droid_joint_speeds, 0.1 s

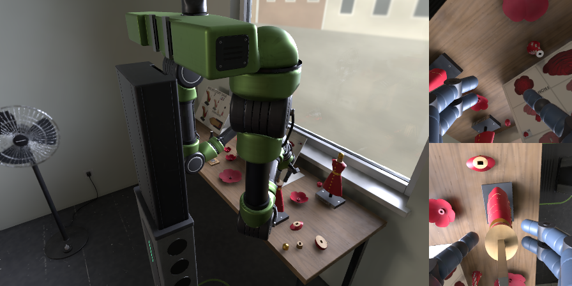R joints -41 0 111 -21 -78 -142, 428 41 1008, -3 6 -100, -100 -5 3, 51, tips 0 -35 146, 12 33 146, -12 33 146. L joints 5 -7 122 -21 -80 -135, 476 280 1032, 13 -12 -98, 65 76 -1, 55, tips 0 37 145, 12 -35 147, -12 -35 147. Torso joints 777. Base. Camera -261 -643 1737, 41 77 -49, 88 -48 -2

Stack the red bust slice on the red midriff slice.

[0.48, -0.15, 0.54, 0.20, -0.30, -0.38, 0.55, 0.000, -0.018, 0.000, 0.000, 0.023, 0.010, 0.000, 0.023, 0.011, 0.01, 0.00, 0.00, 0.01, 0.00, 0.00, 0.56, 0.000, 0.000, 0.000, 0.000, 0.000, 0.000, 0.000, 0.000, 0.000, 0.000, 0.000, 0.000, 0.00]
